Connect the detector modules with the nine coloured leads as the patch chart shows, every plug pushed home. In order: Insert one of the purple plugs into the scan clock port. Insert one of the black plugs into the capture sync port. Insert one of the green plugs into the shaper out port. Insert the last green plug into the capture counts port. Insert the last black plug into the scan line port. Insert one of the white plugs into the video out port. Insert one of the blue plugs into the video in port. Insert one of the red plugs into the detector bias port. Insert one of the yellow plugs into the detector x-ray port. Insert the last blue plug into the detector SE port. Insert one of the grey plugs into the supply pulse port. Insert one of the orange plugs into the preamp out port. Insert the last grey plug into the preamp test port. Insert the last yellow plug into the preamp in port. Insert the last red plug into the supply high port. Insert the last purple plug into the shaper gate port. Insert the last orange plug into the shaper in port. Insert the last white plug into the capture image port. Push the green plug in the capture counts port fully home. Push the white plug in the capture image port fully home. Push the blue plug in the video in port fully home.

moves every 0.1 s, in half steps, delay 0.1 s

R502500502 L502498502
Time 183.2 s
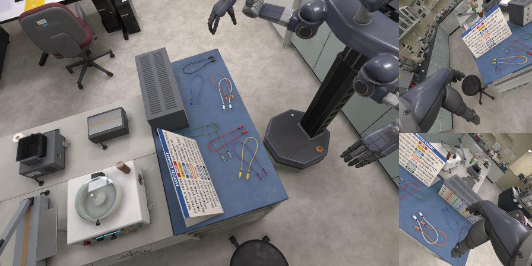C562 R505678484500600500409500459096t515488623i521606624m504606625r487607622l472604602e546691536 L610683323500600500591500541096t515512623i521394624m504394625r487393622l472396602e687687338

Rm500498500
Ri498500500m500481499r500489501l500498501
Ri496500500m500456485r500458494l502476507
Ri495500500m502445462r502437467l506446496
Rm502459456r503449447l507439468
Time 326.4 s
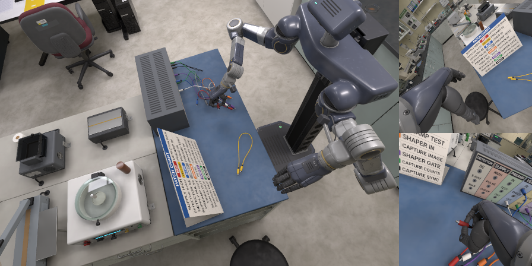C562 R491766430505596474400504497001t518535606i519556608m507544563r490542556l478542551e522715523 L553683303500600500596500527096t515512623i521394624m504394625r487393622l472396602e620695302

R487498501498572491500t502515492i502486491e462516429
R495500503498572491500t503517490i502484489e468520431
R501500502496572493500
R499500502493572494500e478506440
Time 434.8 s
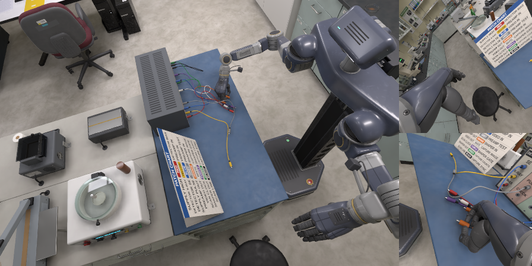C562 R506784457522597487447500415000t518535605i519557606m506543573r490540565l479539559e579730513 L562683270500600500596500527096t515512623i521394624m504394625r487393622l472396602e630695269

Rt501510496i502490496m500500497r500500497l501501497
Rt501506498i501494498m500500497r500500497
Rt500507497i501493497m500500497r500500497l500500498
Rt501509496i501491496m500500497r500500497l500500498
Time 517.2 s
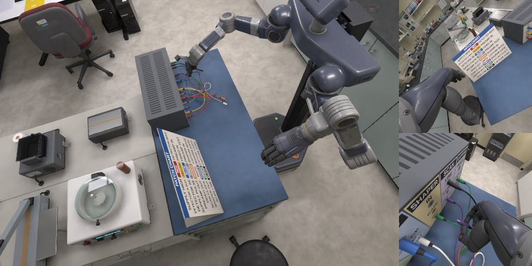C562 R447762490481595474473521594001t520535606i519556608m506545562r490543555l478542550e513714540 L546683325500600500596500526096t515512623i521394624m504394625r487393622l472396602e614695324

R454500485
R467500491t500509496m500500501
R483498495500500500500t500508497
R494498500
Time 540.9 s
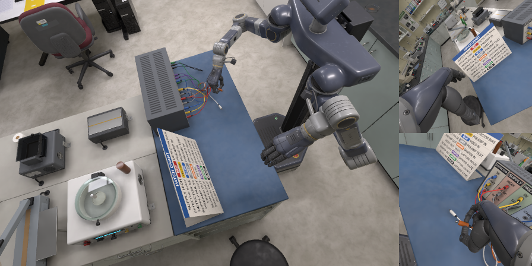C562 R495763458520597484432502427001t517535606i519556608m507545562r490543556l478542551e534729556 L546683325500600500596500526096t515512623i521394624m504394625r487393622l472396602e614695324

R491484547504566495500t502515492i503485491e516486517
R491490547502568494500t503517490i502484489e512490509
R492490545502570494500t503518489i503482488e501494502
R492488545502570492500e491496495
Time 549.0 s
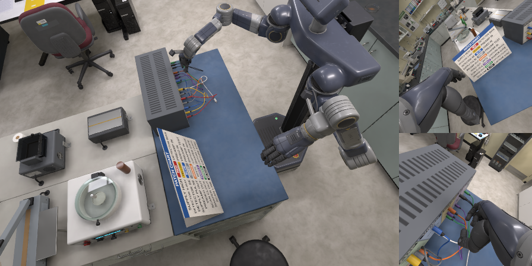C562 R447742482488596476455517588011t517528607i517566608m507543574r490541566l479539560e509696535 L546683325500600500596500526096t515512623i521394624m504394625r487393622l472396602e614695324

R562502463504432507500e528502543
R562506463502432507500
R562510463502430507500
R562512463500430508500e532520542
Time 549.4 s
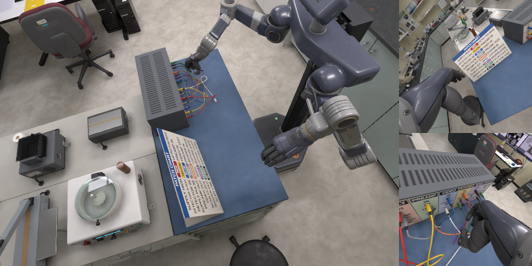C562 R461742473496597475416510554011t517528607i517566608m507543574r490541566l479539560e515696544 L546683325500600500596500526096t515512623i521394624m504394625r487393622l472396602e614695324

R560518463500432508500e531524540
R560528463498432508500e532532536
R560540465496436507500e531544529
R552556471496448507500e527548522
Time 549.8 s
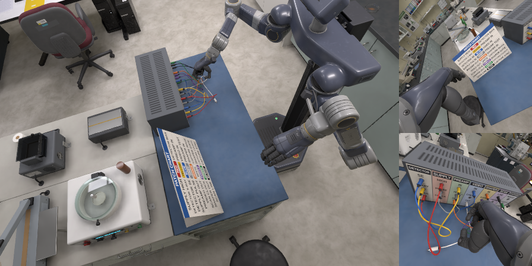C562 R474747464503597475400504504011t517528607i517566608m507543574r490541566l479539560e522702552 L546683325500600500596500527096t515512623i521394624m504394625r487393622l472396602e614695324

R542570474496462505500e518550509
R532576482498478501500e511552499
R522572487500490500500e505546495
R514556494500496500500e505534497
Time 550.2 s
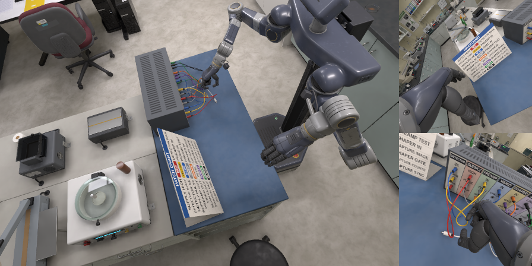C562 R484761458507597475403500474011t517528607i517566608m507543574r490541566l479539560e526713555 L546683325500600500596500526096t515512623i521394624m504394625r487393622l472396602e614695324

R509536496e503524497
R506518500e501510498
Re499502498
hold
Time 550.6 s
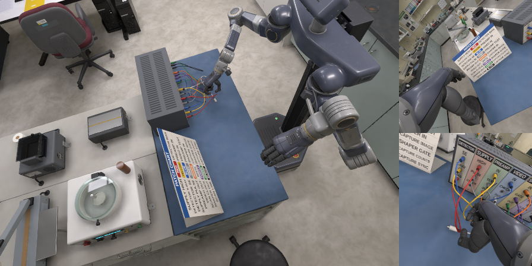C562 R486770457508597475404500472011t517528607i517566608m507543574r490541566l479539560e527718554 L546683325500600500596500526096t515512623i521394624m504394625r487393622l472396602e614695324

hold
R496514507499492502500
R492532514499484502500
R491544516500484500500
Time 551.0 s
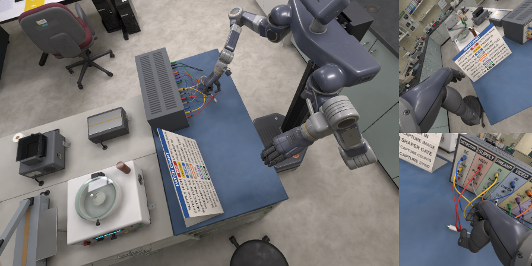C562 R485773458508597475405500468011t517528607i517566608m507543574r490541566l479539560e528718555 L546683324500600500596500526096t515512623i521394624m504394625r487393622l472396602e614695324

R492546512500488500500
R496540507500492500500
R502530501
R507516491
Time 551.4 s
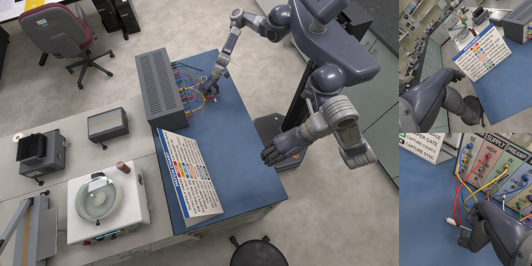C562 R484782460510597476408500460011t517528607i517566608m507543574r490541566l479539560e530721556 L546683325500600500596500526096t515512623i521394624m504394625r487393622l472396602e614695324

R511506484e491510489
R513500477e487510486
R515500475e488514484
R512502480e491514487
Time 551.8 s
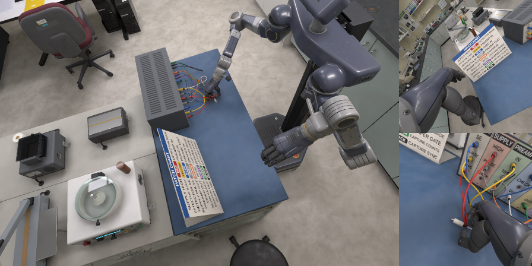C562 R486783456510597476408500460011t517528607i517566608m507543574r490541566l479539560e529724554 L546683325500600500596500526096t515512623i521394624m504394625r487393622l472396602e614695324

R507504489e494510490
Re497504495
R502502499
Rt500504500i500496500
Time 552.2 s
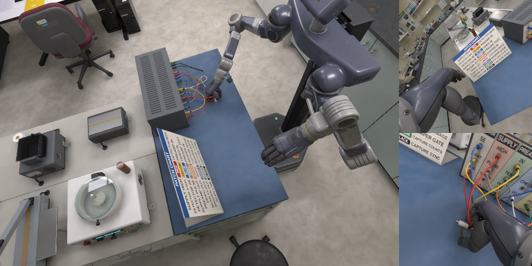C562 R487784453510597476408500461011t517529606i517566608m507543574r490541566l479539560e528726552 L546683325500600500596500526096t515512623i521394624m504394625r487393622l472396602e614695324

R502502501i501495500
Rt500504500
Ri500495500
Rt500502500i500495500
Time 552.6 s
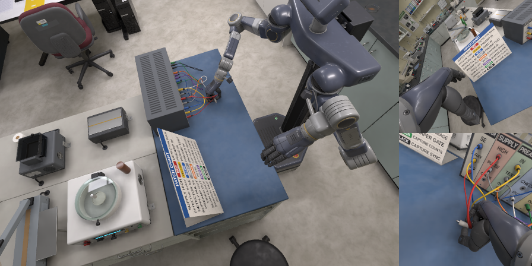C562 R487784453510597476408500461005t517532606i518561608m507543574r490541566l479539560e528726552 L546683325500600500596500526096t515512623i521394624m504394625r487393622l472396602e614695324

Ri500495500
Ri500497500
Rt501506498i501494497m500500499r500500499l500501499
Rt502513493i503487492m500500497r500500497l500500498
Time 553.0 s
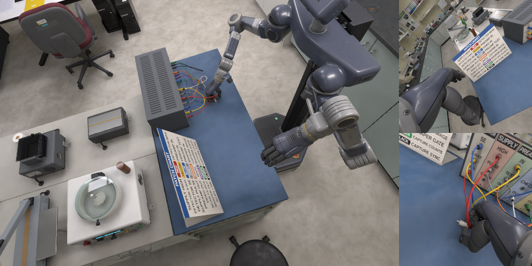C562 R487784453510597476408500461002t517533606i518557608m507543574r490541566l479539560e528726552 L546683325500600500596500526096t515512623i521394624m504394625r487393622l472396602e614695324

Rt502519490i504483489l501500497
Rt502516492i503485491m500500497r500500497l501500497
Rt501511495i502489494m500500497r500500497
Rm500500497l501500497
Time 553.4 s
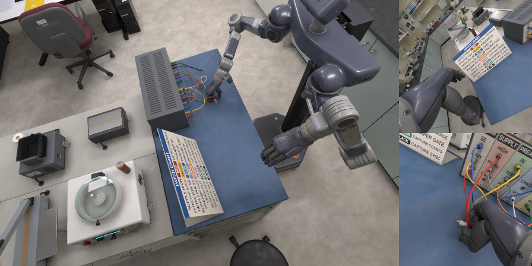C562 R487784453510597476408500461000t518535605i519556607m507543570r490540563l479539556e528726552 L546683325500600500596500526096t515512623i521394624m504394625r487393622l472396602e614695324

Rt501513493i501487492m500500497r500500497
Rt502515491i500486491m500500497l500500498
Rt503517490i500484490m500500497r499500497l500500498
Rt503518490i502483489m500500497l500501498
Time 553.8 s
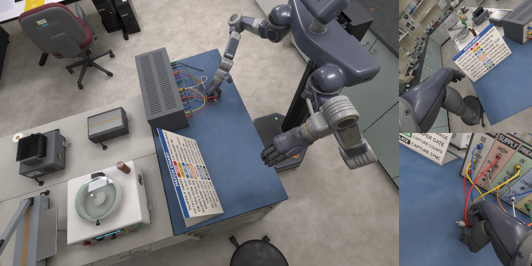C562 R487784453510597476408500461000t517535606i519556607m507543566r491540560l479539554e528726552 L546683325500600500596500526096t515512623i521394624m504394625r487393622l472396602e614695324

Rt503516492i503485491r500501498
R503500505t503518490i504483489m500501498r500501498l500501499
R505498512l500501499
R510494524m500501499r500501499
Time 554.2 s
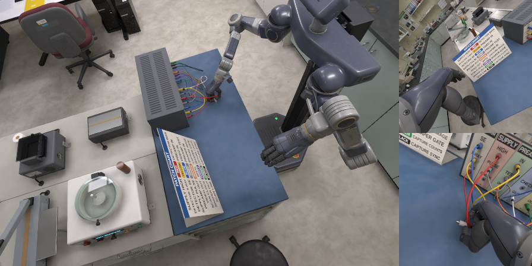C562 R487784454510597476408500461000t517535606i519556607m507544563r490541557l479540552e528726552 L546683325500600500596500526096t515512623i521394624m504394625r487393622l472396602e614695324

R517490536t502515492i503485491l500501499
R520482547t502510495i502489494m500501499r500501499
R521468553t502508496i502491496r499501499l500501499e538456542
R516454556500504500500r499501499l500501500e538442542
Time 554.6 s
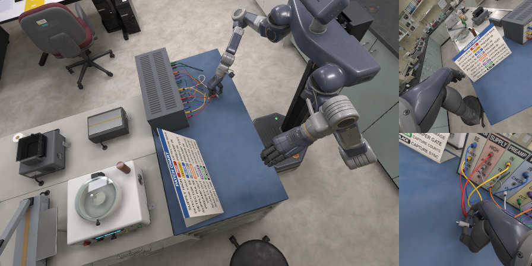C562 R490781462510597476408500461000t517535606i521555608m507545562r490542556l478541551e534723558 L546683325500600500596500526096t515512623i521394624m504394625r487393622l472396602e614695324

R505438557501510498500t502509495i499491495
R494430561501520496500t502510495r500501500
R481432567501538496500i500490494m500500501
R477444575500554494500t502512494i501488493e531468515
